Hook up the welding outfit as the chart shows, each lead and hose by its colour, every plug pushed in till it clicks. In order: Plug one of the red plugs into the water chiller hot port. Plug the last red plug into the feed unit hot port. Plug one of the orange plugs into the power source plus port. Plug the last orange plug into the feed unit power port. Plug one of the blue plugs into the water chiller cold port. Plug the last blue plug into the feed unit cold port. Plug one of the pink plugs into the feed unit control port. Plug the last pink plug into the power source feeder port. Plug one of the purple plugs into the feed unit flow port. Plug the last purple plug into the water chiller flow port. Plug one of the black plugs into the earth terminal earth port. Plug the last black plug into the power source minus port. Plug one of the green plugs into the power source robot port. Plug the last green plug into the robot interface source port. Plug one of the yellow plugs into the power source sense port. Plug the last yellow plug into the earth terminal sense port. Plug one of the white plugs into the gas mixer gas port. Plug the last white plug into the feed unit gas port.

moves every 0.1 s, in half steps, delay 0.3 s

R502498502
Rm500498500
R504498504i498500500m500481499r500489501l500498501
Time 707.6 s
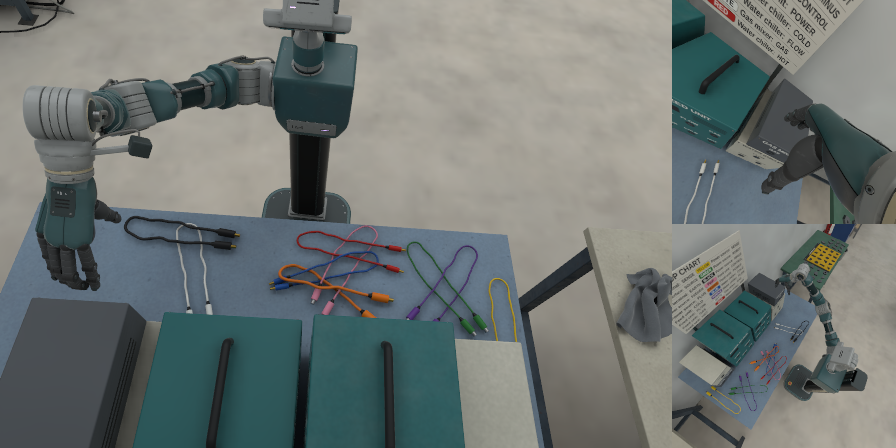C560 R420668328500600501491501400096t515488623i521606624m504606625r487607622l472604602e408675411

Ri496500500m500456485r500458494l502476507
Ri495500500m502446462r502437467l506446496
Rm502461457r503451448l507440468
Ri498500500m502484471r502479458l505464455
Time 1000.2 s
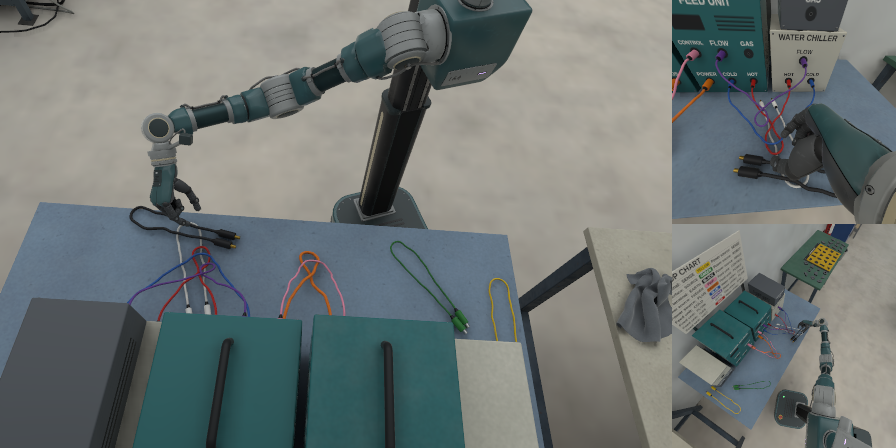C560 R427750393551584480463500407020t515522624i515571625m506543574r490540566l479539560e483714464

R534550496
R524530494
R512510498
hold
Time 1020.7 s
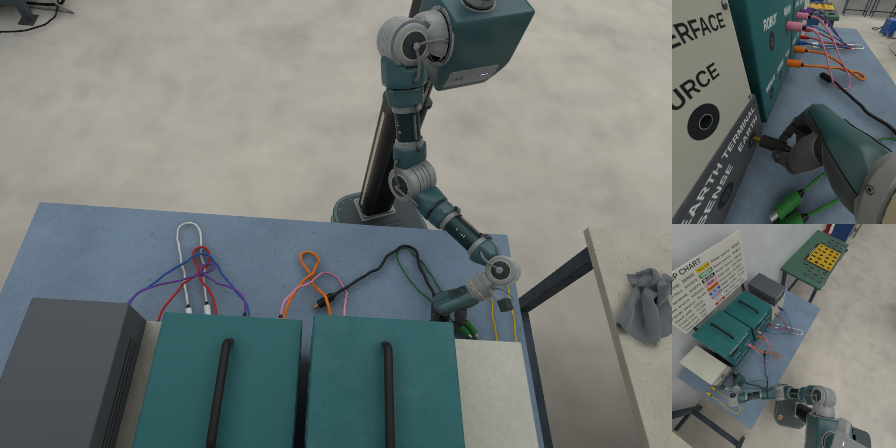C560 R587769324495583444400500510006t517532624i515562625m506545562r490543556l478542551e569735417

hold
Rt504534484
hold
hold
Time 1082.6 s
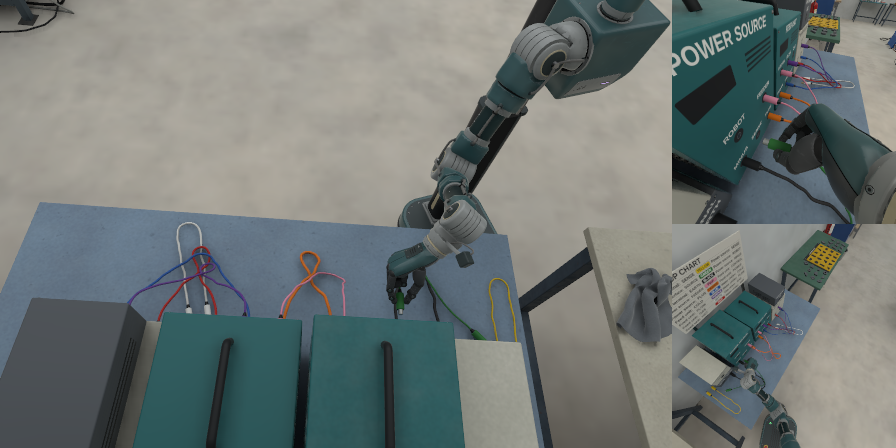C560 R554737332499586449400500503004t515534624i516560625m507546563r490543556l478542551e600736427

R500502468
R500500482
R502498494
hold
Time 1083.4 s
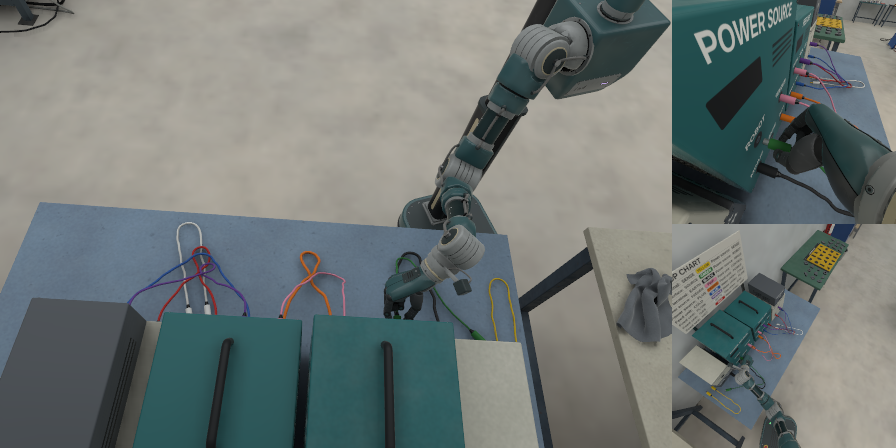C560 R553740323498586448400500503004t515534624i516560625m507546563r490543556l478542551e601733420

R500500500498500500500
R500502496
R500502492496500500500
R502500490
R502500492
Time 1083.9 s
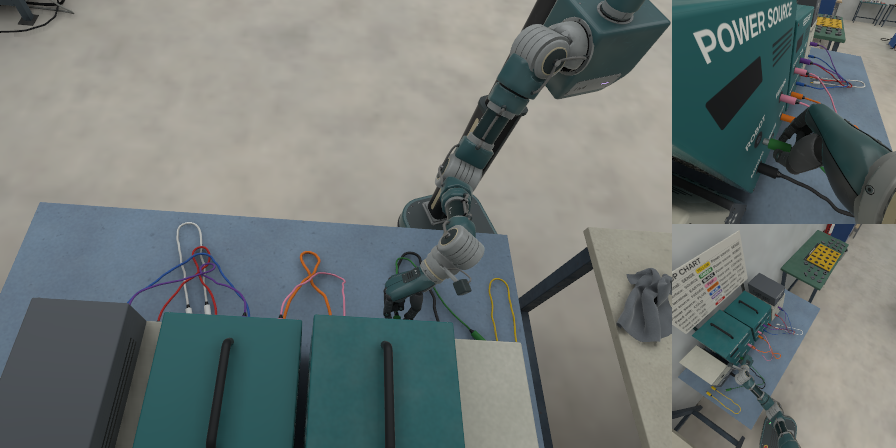C560 R553740322498585448400500503004t515534624i516560625m507546563r490543556l478542551e601733420

R500498494498500500500
R500498496
R500498496
hold
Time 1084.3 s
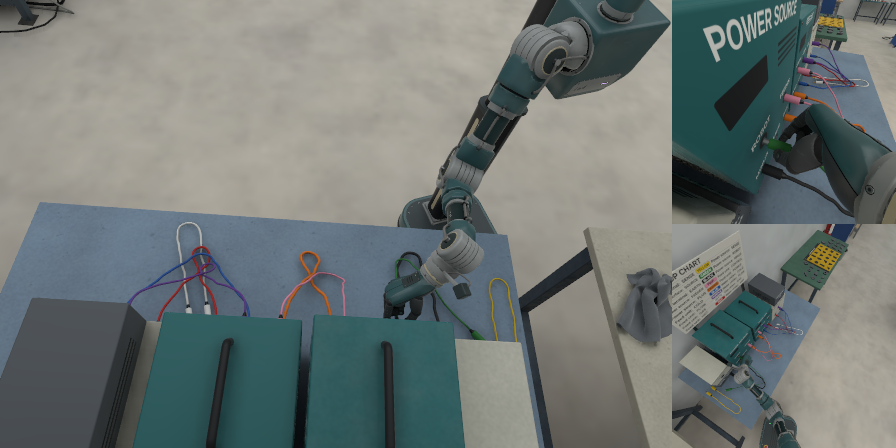C560 R553741320498584446400500503004t515534624i516560625m507546563r490543556l478542551e601733419

hold
hold
hold
R504498498
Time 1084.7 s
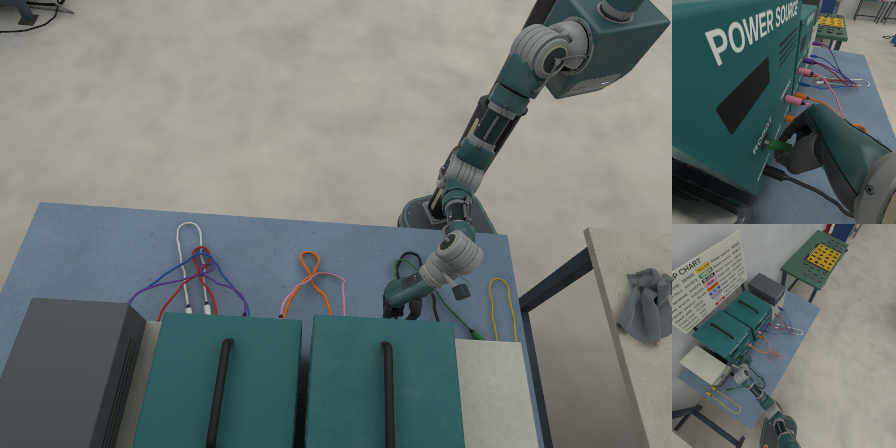C560 R553741319498584446400500503004t514534624i516560625m507546563r490543556l478542551e601733418

hold
R504498494t507529487
R506498492
R506498490
R506500490
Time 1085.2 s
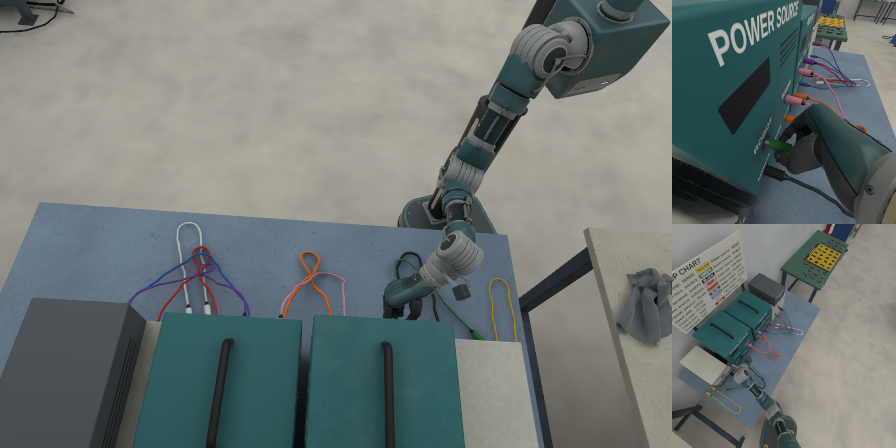C560 R553741319498584446400500503004t514534624i516560625m507546563r490543556l478542551e601732418

R506500488
R506498486
R506498484
R508500482
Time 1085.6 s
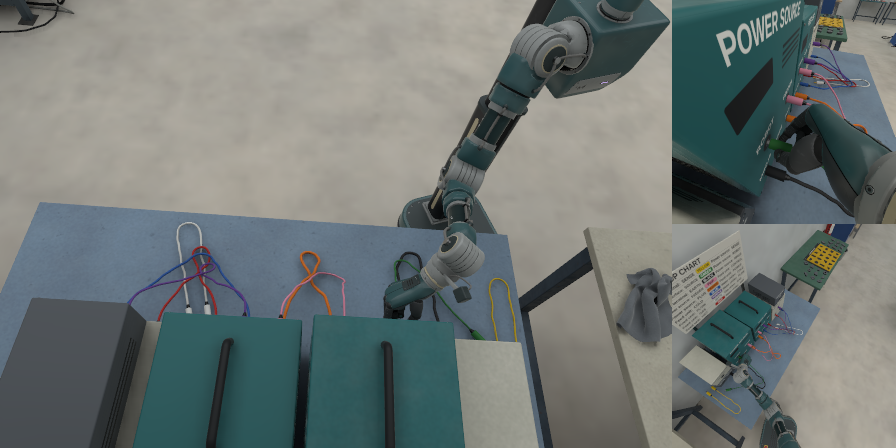C560 R553741318498584447400500504004t514534624i515560625m507546563r490543556l478542551e602732417

R508500480
Rt506528488i506470486
R508502484
hold
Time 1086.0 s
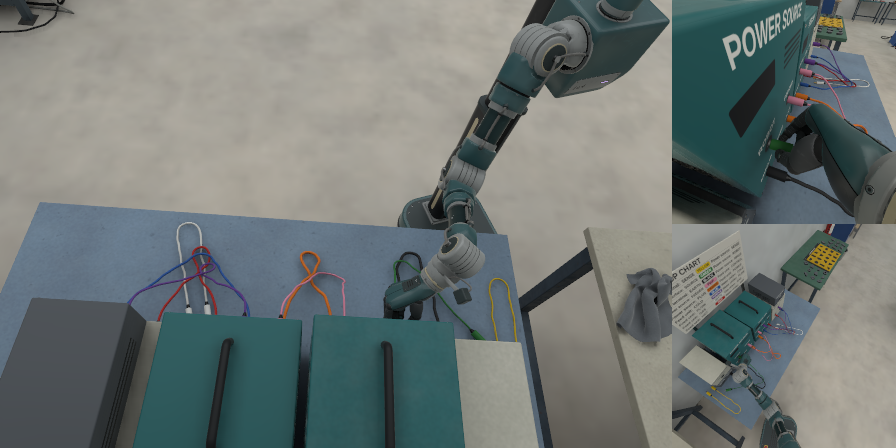C560 R553740317498585447400500504003t513535623i515561625m507546563r490543556l478542551e602731416

hold
R504500498
R502500506t505521492i505477490
R502498506t501508498i501492498
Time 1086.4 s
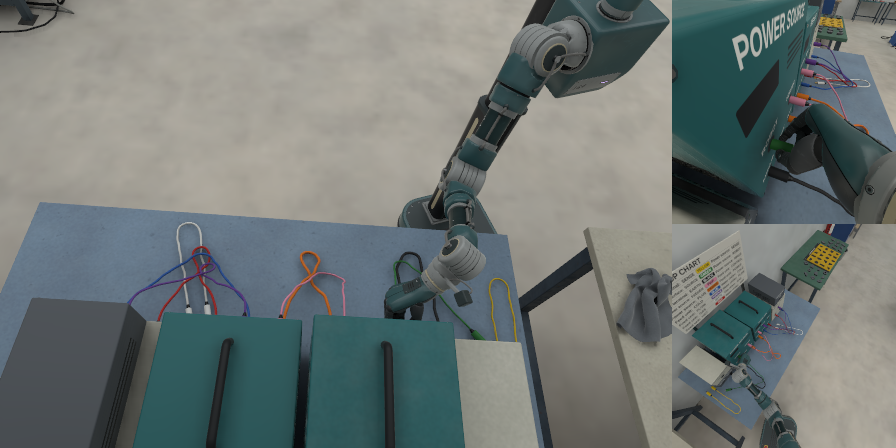C560 R553740316498585447400500504003t512535623i515561626m507546563r490543556l478542551e602731415

R504498502t498500500i497501500
Rt498499500
Rt500498500i498502500
Rt501498499i499501499
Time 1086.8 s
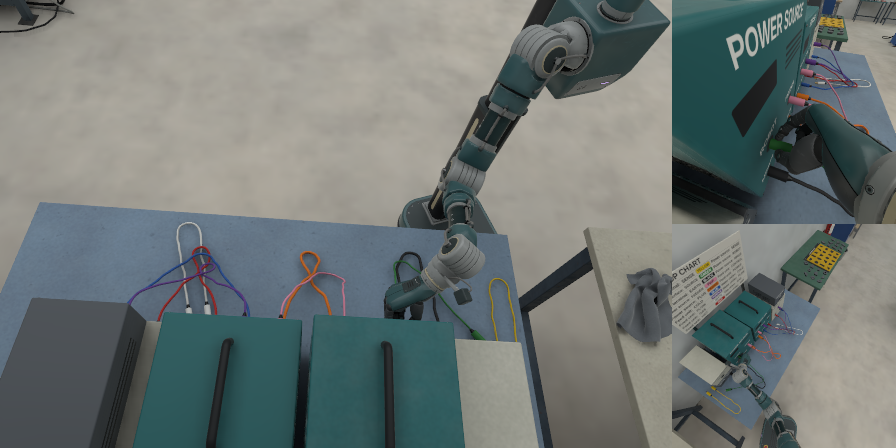C560 R553740317498584446400500503004t513534624i520561626m507546563r490543556l478542551e602732416

Rt501494500i499504499m500499502r500499501l500499501
Rt502492500i499507499m500499505r500499502l500500503
Rt502493501i499506500m499500506r500498506l501498505
Ri500502500m499500506r500499504l501499503
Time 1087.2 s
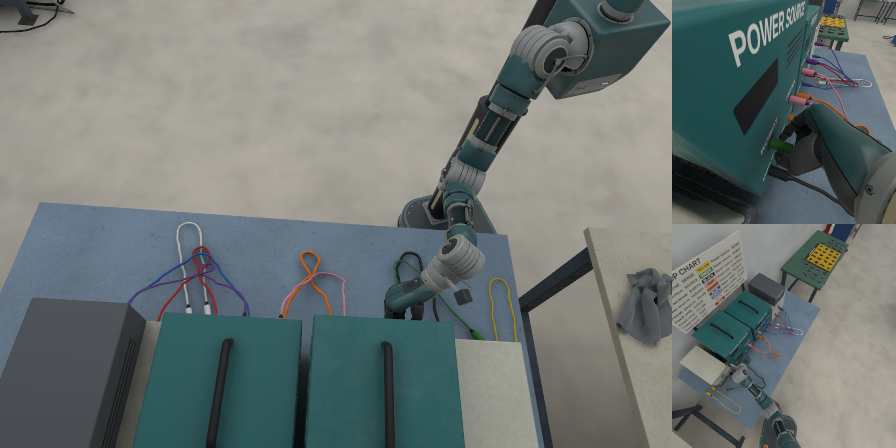C560 R553741317498584446400500503008t512532623i516564626m507546563r490543556l478542551e602732417

R502494504m500500505l501498503
R502484512t501500500i500499500m500499504r500500502l501499503e490496504
R502472522t501500500m500499503e486498506
R502462532m500500502r500500502l500500502
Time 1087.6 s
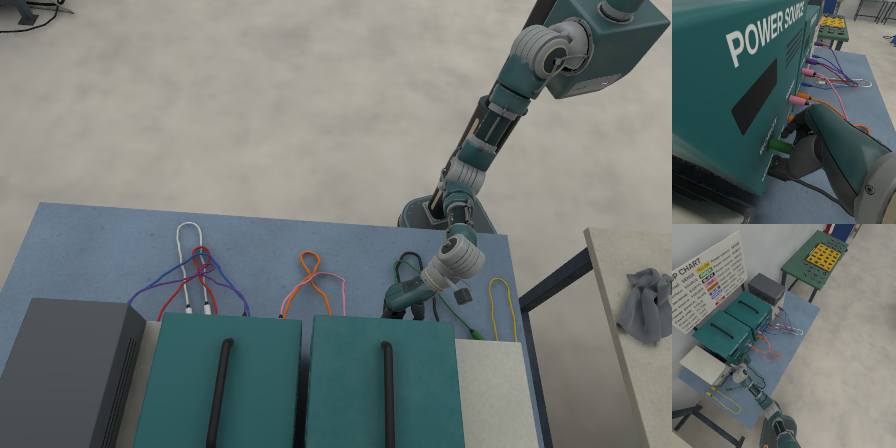C560 R553740317498584446400500503019t514524624i515570625m506544571r490541561l479540556e602732417

R502458542m500500501r500500502
R504462558m500500501l500500501
R505470576r500500502
R505478590
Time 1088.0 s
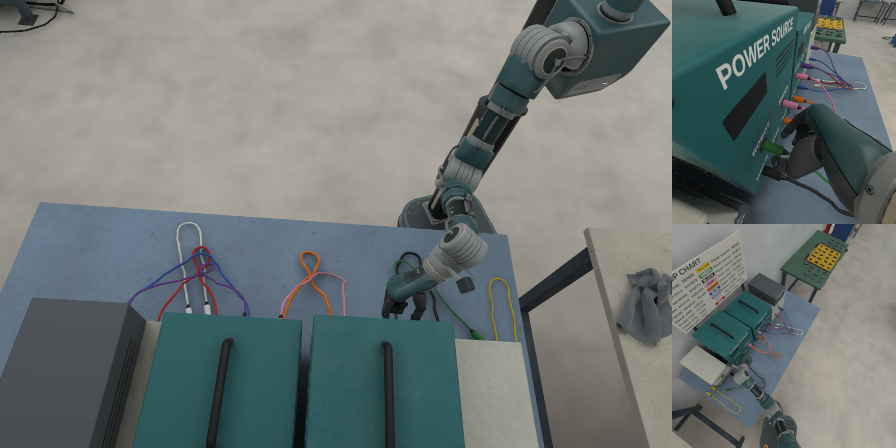C560 R553733323498584446400500503018t515524624i515570625m506544574r490541564l479539559e600733419

R505484594r500499501
R505488586e496518556
R503492570e496514546
R502494540e496506524
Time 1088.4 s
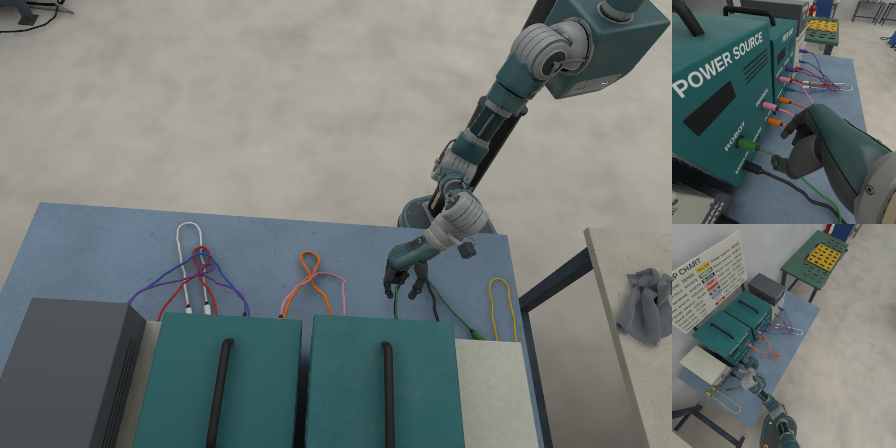C560 R554729338498584446400500503018t515524624i515570625m506543574r490541566l479539559e599736427

hold
R502500502
R502500502500502500500
hold
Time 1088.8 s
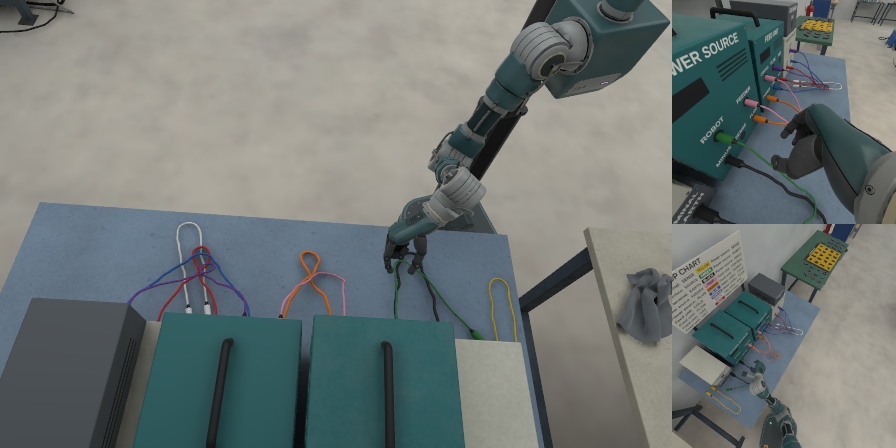C560 R554727349498584446400500503018t515524624i515570625m506543574r490540566l479539559e599740436

hold
R522504498500490500500
R544512494500480500500
R562520489500474500500
